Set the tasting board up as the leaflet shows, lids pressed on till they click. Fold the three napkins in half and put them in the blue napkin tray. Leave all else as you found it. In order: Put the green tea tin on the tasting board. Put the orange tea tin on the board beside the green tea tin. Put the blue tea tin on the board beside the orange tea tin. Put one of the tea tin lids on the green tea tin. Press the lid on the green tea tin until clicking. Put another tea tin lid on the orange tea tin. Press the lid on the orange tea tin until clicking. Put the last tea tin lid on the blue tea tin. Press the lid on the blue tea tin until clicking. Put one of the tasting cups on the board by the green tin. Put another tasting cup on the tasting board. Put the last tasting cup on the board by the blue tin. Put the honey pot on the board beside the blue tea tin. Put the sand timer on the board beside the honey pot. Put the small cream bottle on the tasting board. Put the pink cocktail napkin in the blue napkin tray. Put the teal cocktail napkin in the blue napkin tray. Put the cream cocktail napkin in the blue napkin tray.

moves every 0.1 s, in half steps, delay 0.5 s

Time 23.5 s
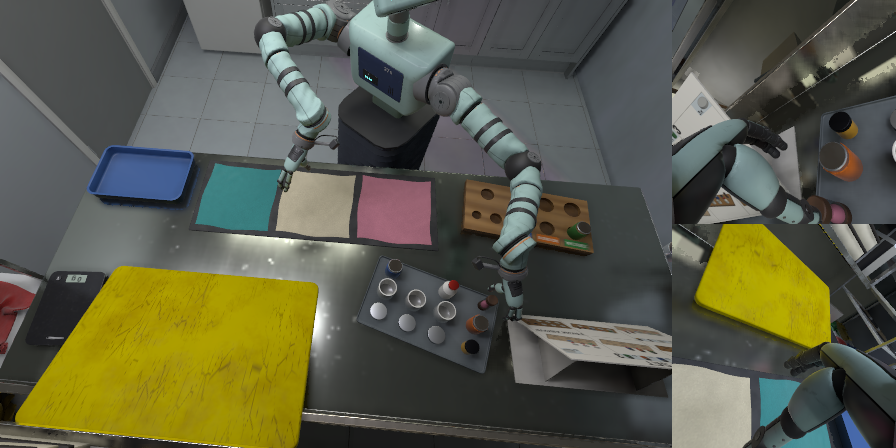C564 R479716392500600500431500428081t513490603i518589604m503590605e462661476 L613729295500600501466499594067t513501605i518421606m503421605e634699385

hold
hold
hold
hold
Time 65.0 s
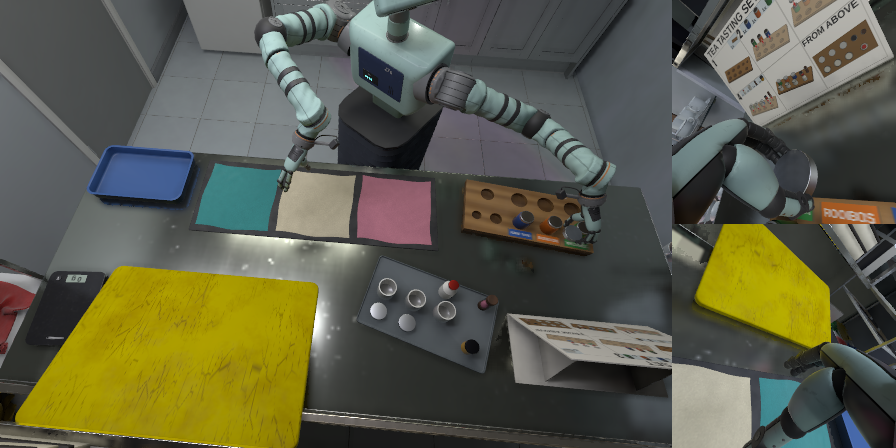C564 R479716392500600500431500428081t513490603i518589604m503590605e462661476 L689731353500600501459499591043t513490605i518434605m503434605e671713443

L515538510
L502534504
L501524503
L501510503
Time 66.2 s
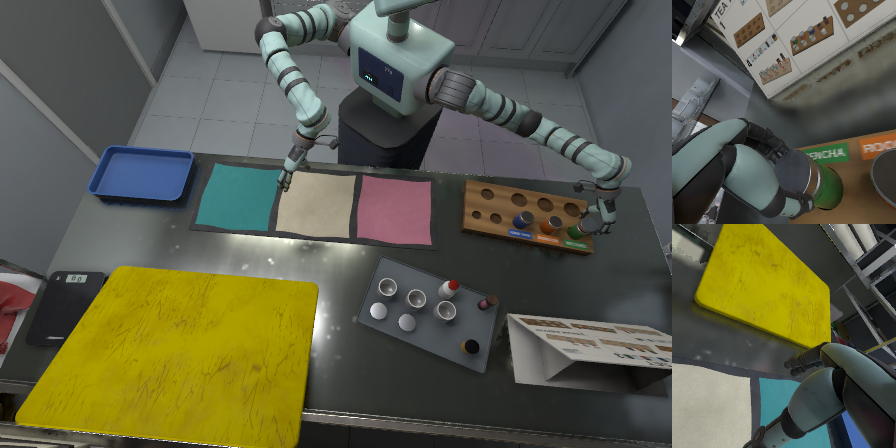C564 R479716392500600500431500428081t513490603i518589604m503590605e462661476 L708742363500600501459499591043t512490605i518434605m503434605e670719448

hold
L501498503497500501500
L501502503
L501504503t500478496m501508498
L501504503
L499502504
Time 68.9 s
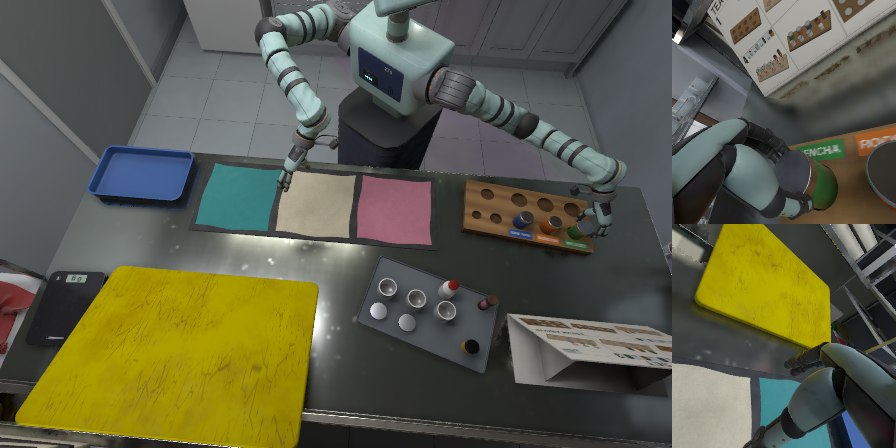C564 R479716392500600500431500428081t513490603i518589604m503590605e462661476 L709747363500600500459500591043t512490605i518434605m504434605e668722448

L501508503t505459486i499527492m501515496
L501510503i499528492m501516496
L501512503
L502514501
L502516501
hold
Lt504459485m500515496
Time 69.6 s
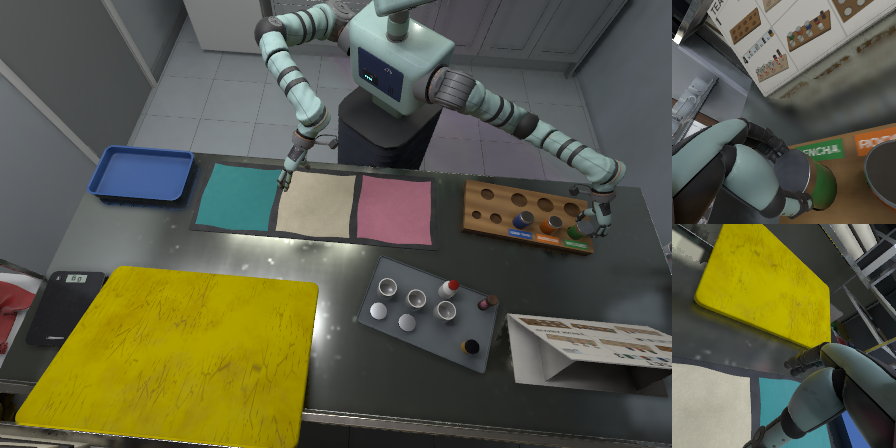C564 R478716392500600500431500428081t513490603i518589604m503590605e462661476 L708747363500600499459501591042t512489605i518434605m503435605e668722448

L502516501
hold
L503518502
hold
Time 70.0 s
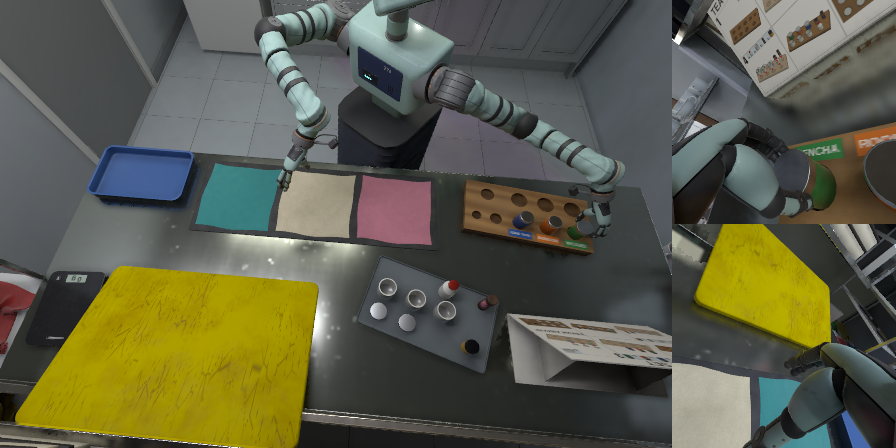C564 R478716392500600500431500428081t513490603i518589604m503590605e463661476 L708747363500600499459501591042t512489605i518434605m503435605e668722447

hold
L503500499500500500500
hold
hold
hold
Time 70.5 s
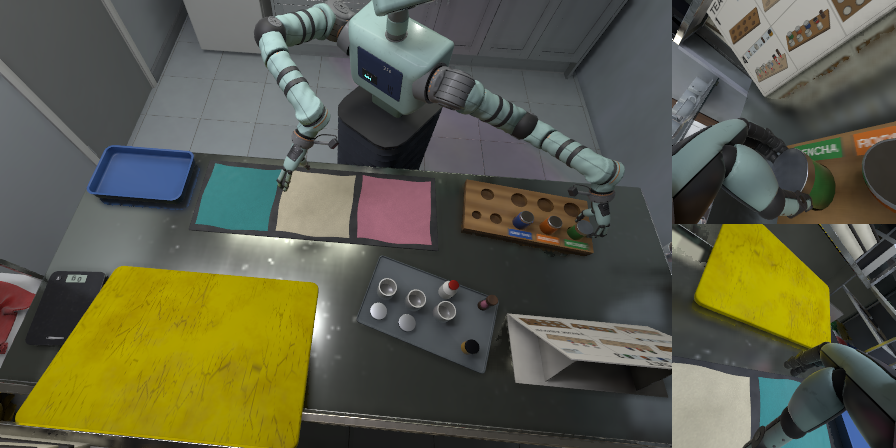C564 R478716392500600500431500428081t513490603i518589604m503590605e463661476 L708748363500600499459501591041t512489604i518434605m502435605e668723447

hold
L501496503
hold
hold
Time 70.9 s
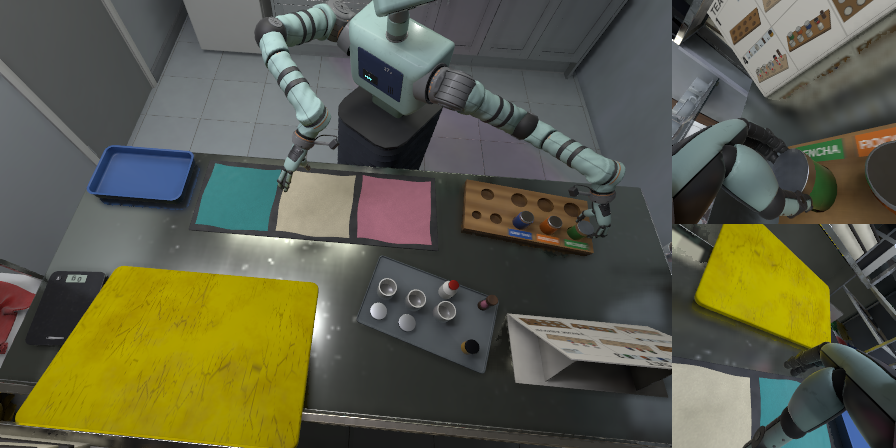C564 R479716392500600500431500428081t513490603i518589604m503590605e463661476 L709747362500600499459501591041t512489604i518435605m502436605e668722447

hold
hold
L501496503
hold
hold
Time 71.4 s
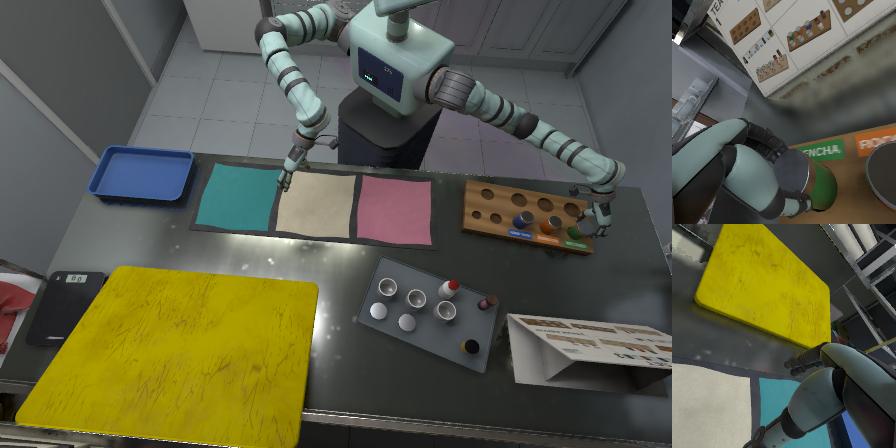C564 R479716392500600500431500428081t513490603i518589604m503590605e462661476 L709747362500600499459501591041t512489604i518434605m502435605e668722448

hold
Lt504464489i499524494m501512497
Lt501484498i500510499m501505499
Lt500501500i500499500m500499500
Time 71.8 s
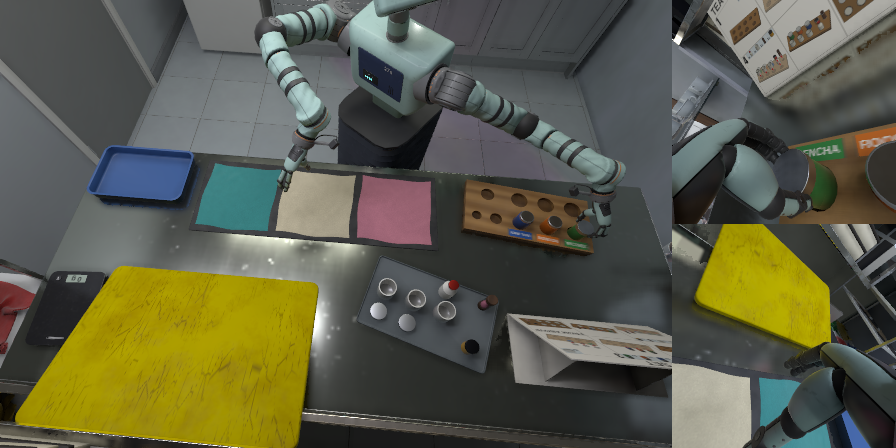C564 R479716392500600500431500428081t513490603i518589604m503590605e462661476 L709747363500600499459501591041t512489604i518434605m502435605e668722448

Lt500501500
Lt500501500i500498500m500499500
Lt500501500i500498500m500498500
Lt500504500i500496500m500496500
Lt501509499i500491500m500490500
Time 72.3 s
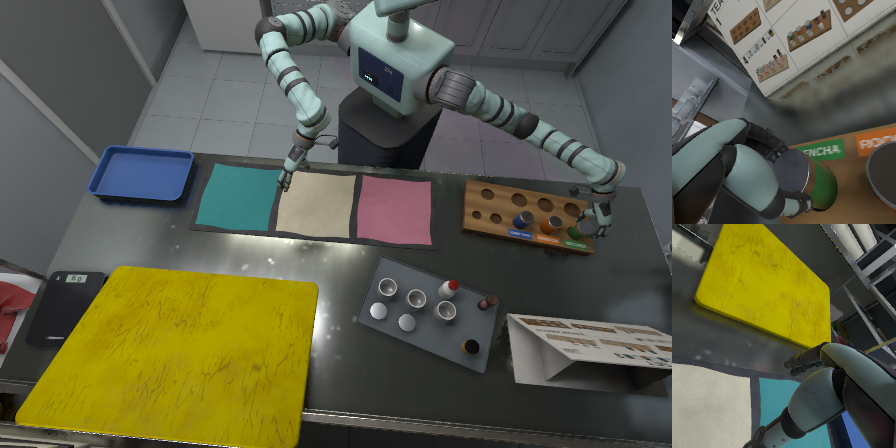C564 R479716392500600500431500428081t513490603i518589604m503590605e462661476 L709747363500600499459501591044t511491605i518434606m502434605e668722448

Lt501505500i500493500m501493500
Lt501502500i500497500
Lt501499500
Lt500498500
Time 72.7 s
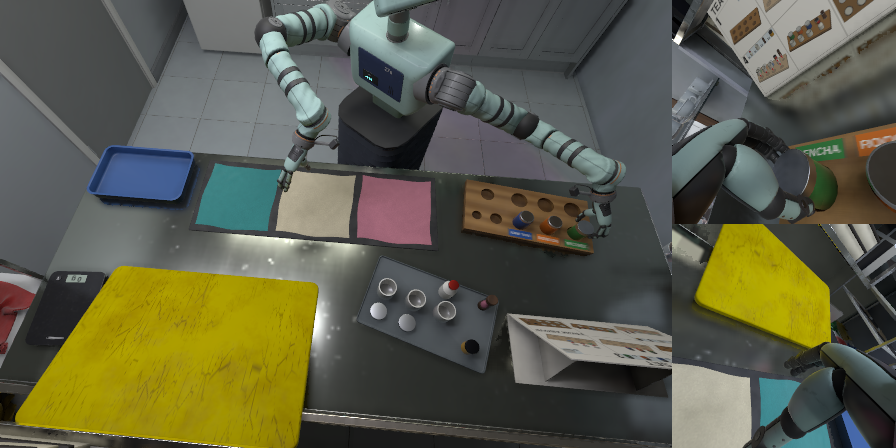C564 R479716392500600500431500428081t513490603i518589604m503590605e462661476 L709747363500600499459501591049t511493605i518431605m502432605e668722448

hold
L499496504t500499500
L499494504502498501500
L499486504
L497480505
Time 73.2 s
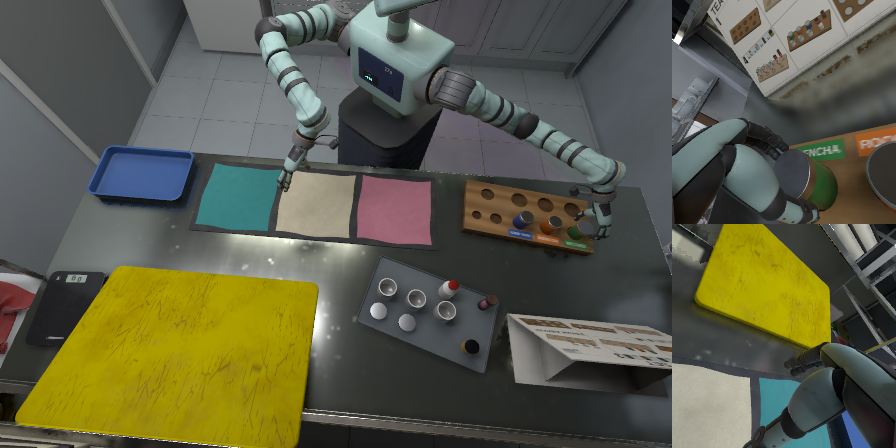C564 R479716392500600500431500428081t513490603i518589604m503590605e462661476 L709747363500600499459501591060t513497604i518424606m503425605e668722448

L497484505
hold
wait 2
Lt500495500i500503500m500505500
Lt500494500i500504500
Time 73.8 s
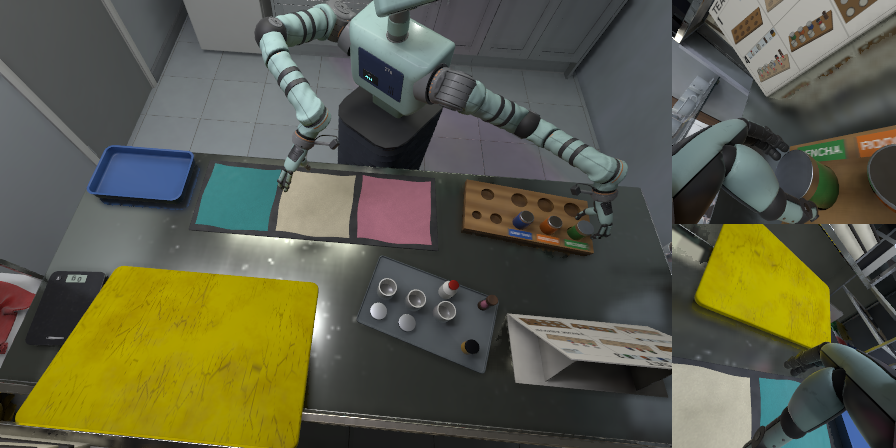C564 R479716392500600500431500428081t513490603i518589604m503590605e462661476 L708745363500600500458500591059t513497604i518424606m503425605e669720448

Lt500494500i500504500m500505500
Lt500495500i500504500m500505500
L501496503t500495500i500504500m500505500
Lt500496500i500504500m500502500
Lt500501500i500504500m500499500
Lt500493500m500503500
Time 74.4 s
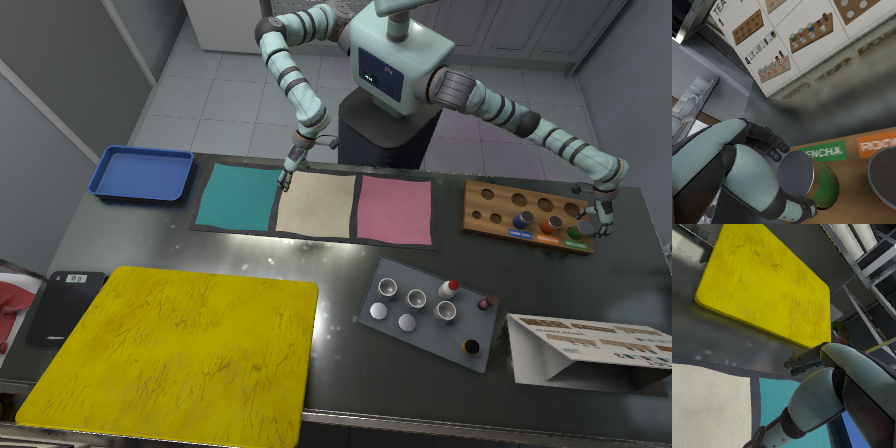C564 R479716392500600500431500428081t513490603i518589604m503590605e462661476 L708745363500600500458500591051t513492604i518427606m503429605e669720448

hold
Lt500492499i500503499
Li500505499m500504499
hold
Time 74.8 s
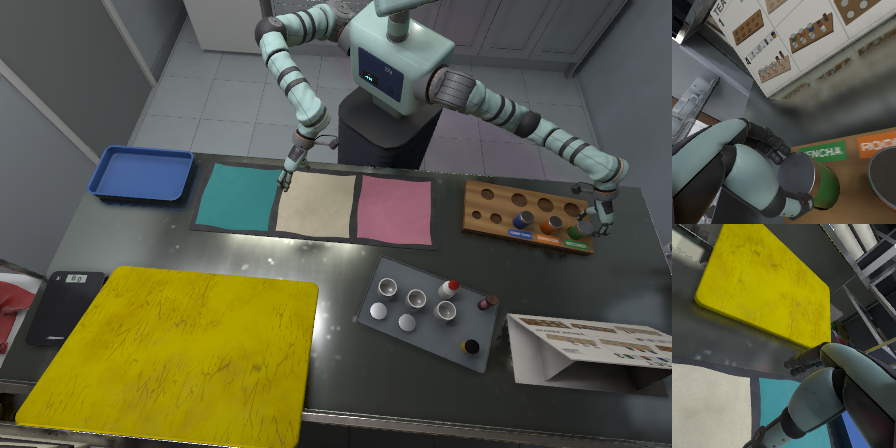C564 R479716392500600500431500428081t513490603i518589604m503590605e462661476 L708744363500600500458500591046t513490604i518431606m503431605e669720448

Lt500494500i499505500m500504499
Lm500504500
L501502503t501494500i500504500m501504500
L501508503t501493499i500505500m501505500
L501514503t501492498
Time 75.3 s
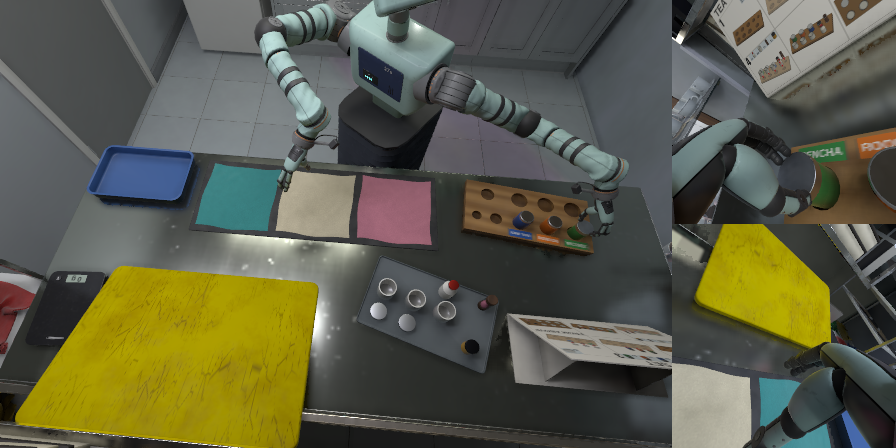C564 R478716392500600500431500428081t513490603i518589604m503590605e462661476 L708744363500600500458500591038t513484604i518434605m503434605e669720448

L501520503t501491498i500505499m500505499
L501522503t501490498i500506499m500506499
L501522503t501489499i500507499
L501524503t502488498i500508499m501507499
Lt502487498i500509499
L501526503t502486497m501508498
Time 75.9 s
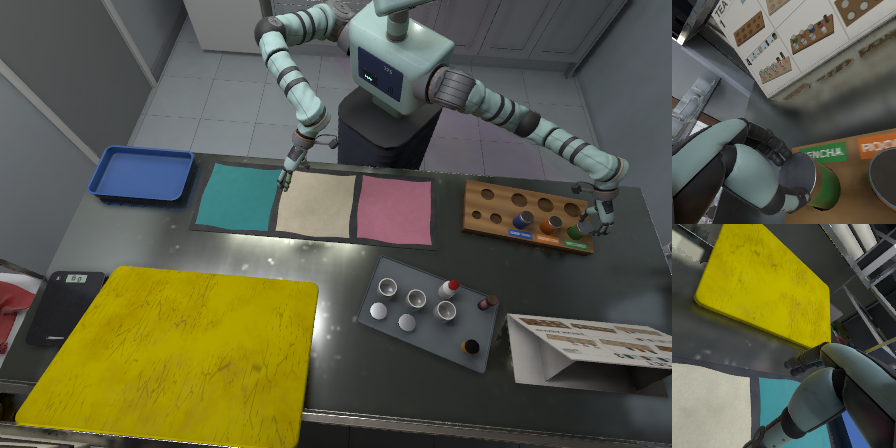C564 R478716392500600500431500428081t513490603i518589604m503590605e463661476 L708744363500600499458501591036t512483604i518436605m503434606e669720448

Lt502485497i500511498
hold
L503528502t503483496i500512498m501510498
hold
Lt503481495i500514498
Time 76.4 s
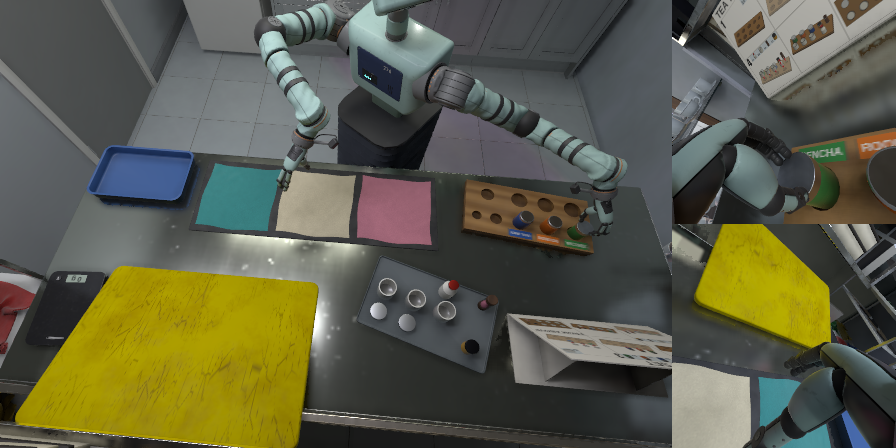C564 R478716392500600500431500428081t513490603i518589604m503590605e463661476 L708744363501600499458501591036t512483604i518435605m503433605e669721448

Lt503480495m500511498
Lt503479495i499515498
Lt503478494i499516497
Lt504477494m501512498
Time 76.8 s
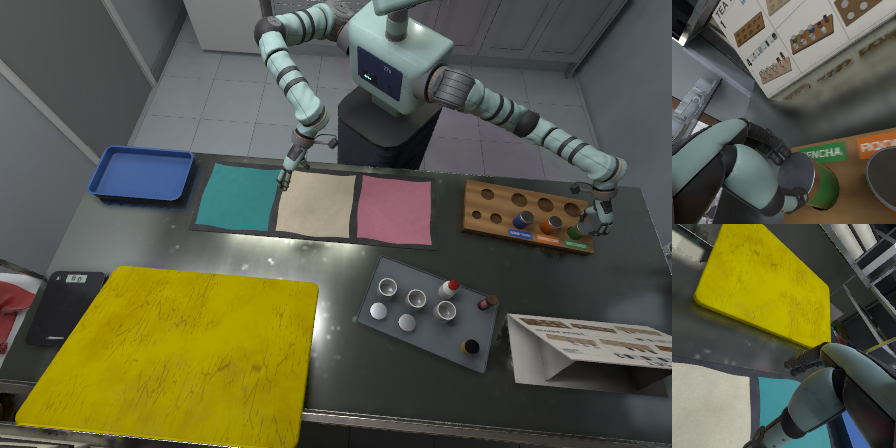C564 R478716392500600500431500428081t513490603i518589604m503590605e463661476 L708744363501600499458501591036t511483604i518435605m503433605e669721448

Lt504476493i500517496
L503530502t504475492i500518496m501513497
Lt504474492
Lt504473492i500519496
L503528502t504472491i500520495m501514497
Lt505471490
hold
Lt505469489i499522495m500515497
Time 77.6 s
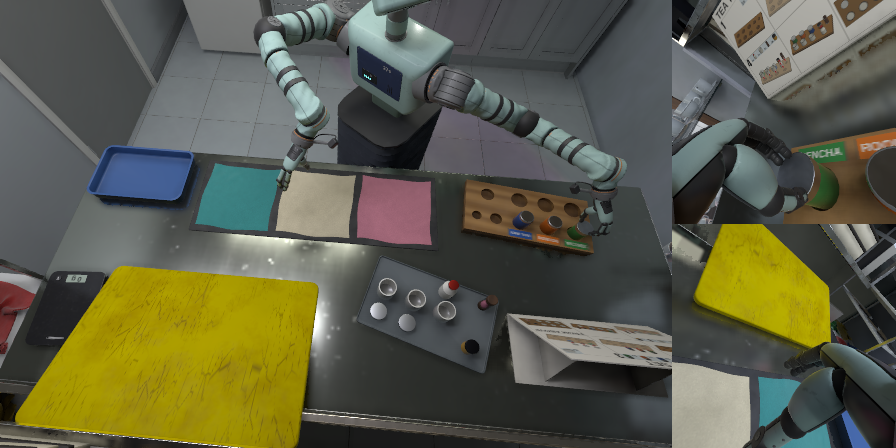C564 R478716393500600500431500428081t513490603i518589604m503590605e463661476 L708744363501600499458501591036t511482604i517435605m503433605e669721448

Lt505468488i499522494m500515496
hold
Lt506466487i499524494m501516496
Lt505468488i500522494m501515496
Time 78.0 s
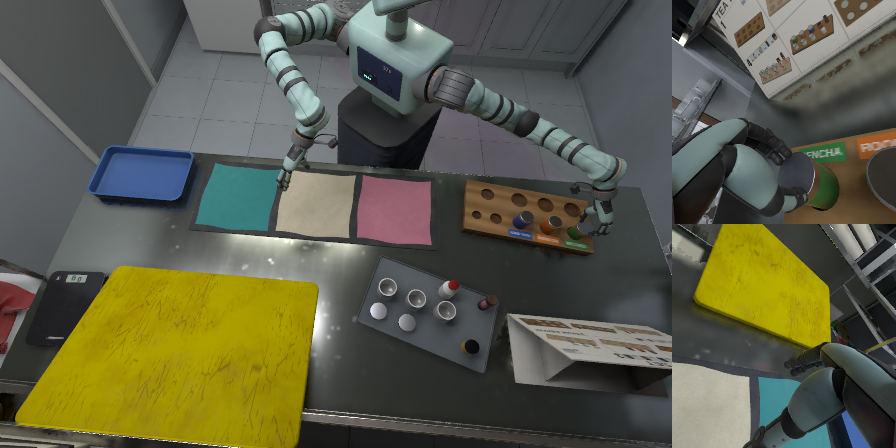C564 R478716392500600500431500428081t513490603i518589604m503590605e463661476 L708744363501600499459501591035t510482604i517435605m503433605e669721448

L504522501t504483497i500511499m501506499
L504516501t502507501i500494501m501493500
L503512502t502518501i500485500m500487500
L503508502t502521500i500483500m500485500
L503504502t502523499i500480499m500492500
L502492501t501509499i500493499m500498500
Lt500501500i500501500
Lt500497500
hold
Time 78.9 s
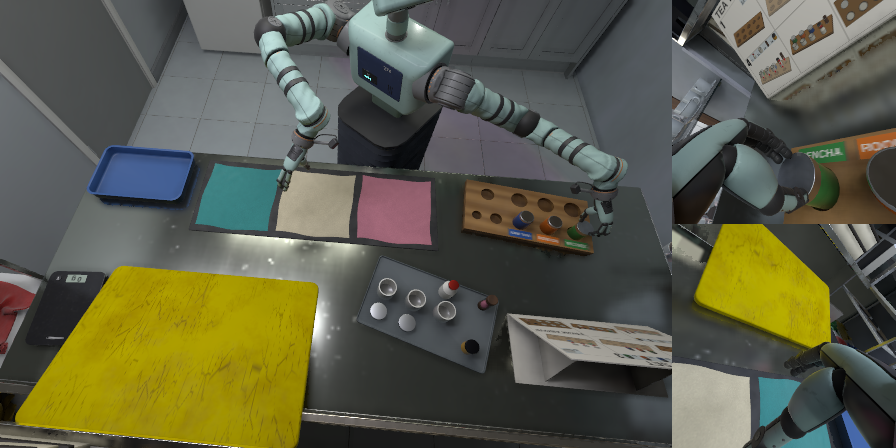C564 R478716392500600500431500428081t513490603i518589604m503590605e463661476 L708745363500600500459500591051t512490605i518429606m504425605e669721448

Lt500498500
hold
hold
L499498504
